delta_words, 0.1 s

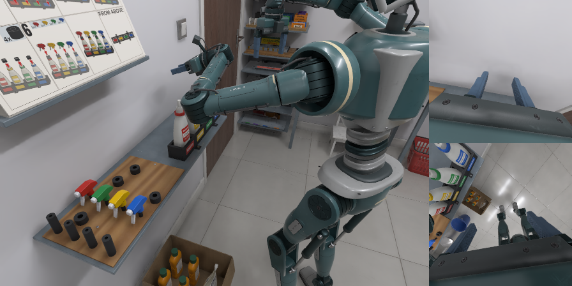R 210 256 991, 0 100 0, 88 0 48, 110. L -145 328 1009, -87 36 33, 36 1 93, 52. Base. Camera 611, 0 56 83, 100 -1 0

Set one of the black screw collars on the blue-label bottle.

R away 1 L right 0 B500500500
